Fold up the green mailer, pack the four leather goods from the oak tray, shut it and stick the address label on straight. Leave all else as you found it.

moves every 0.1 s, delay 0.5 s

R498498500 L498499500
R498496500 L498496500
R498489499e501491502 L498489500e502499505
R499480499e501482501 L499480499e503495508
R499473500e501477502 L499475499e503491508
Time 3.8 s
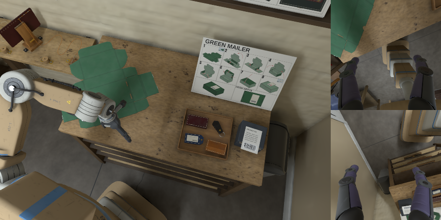C566 R567748220500600500421500561126t500426646i500574647e535659177 L445746337500600500579500439126t500575646i500426647e392660340

R498472500e500476503 L498473499e503489505
R498474499e500477502 L498475500e503489505
R498478499e502479502 L498479500e504490505
R498486500e504484503 L498487499e505494506
hold
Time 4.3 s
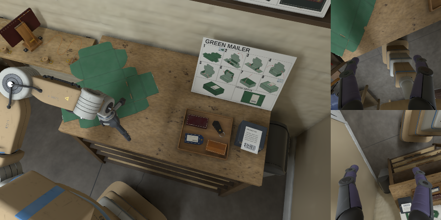C566 R567741220500600500421500561126t500426646i500574647e535653177 L445739337500600500579500439126t500575646i500426647e392658342

hold
R498498499 L498499500
hold
hold
B500501502
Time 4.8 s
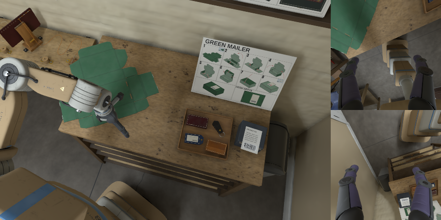C566 R567732220500600500421500561126t500426646i500574647e536644177 L445731337500600500579500439126t500575646i500426647e393653345

B501504509
B503509521
B505514534
B506519545
B507524556
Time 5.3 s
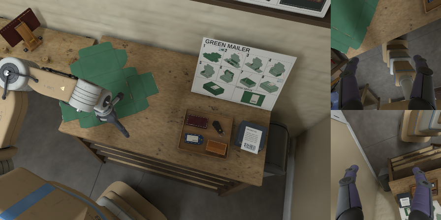C566 R567732220500600500420500561126t500426646i500574647e536644177 L445731337500600500580500439126t500575646i500426647e393654345

B508528565
B509531573
B509533577
B509535581
B509535580
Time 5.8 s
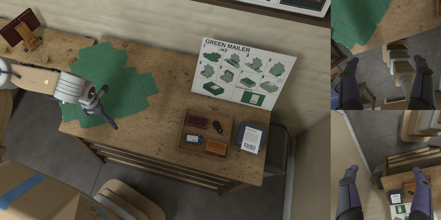C566 R563732246500600500413500550126t500426646i500574647e537644200 L427731346500600500587500450126t500575646i500426647e373654347

B510535581
B509532574
B508530570
B507526562
B507522552
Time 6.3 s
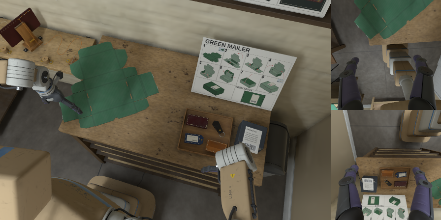C566 R543732298500600500403500524126t500426646i500574647e531644246 L385731357500600500597500476126t500575646i500426647e333653343

B506518541
B504512528
B502506514
hold
hold
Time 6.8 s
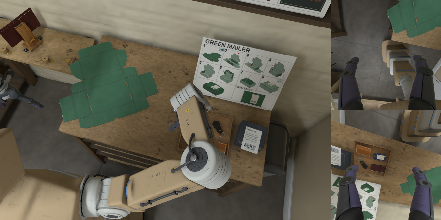C566 R515732336500600500400500500126t500426646i500574647e517644283 L348731356500600500600500500126t500575646i500426647e302653331

hold
hold
hold
hold
hold
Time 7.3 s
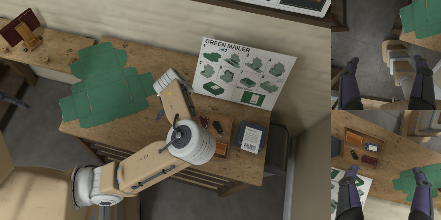C566 R508732344500600500400500495126t500426646i500574647e512644291 L340730355500600500600500505126t500575646i500426647e295653328

R500499500501501501500 L500500499500498499500t500499500i500501500
R506504506506505504500 L505505505502489496500t500488500i500512500e498502500
R512509513510510507500 L510510512503480492500e495502499
R515513516513513510500 L513512515503475489500t500490500i500511500e493503499
R514514518513513510500 L512512515503474488500t500493500i500511500e491509501
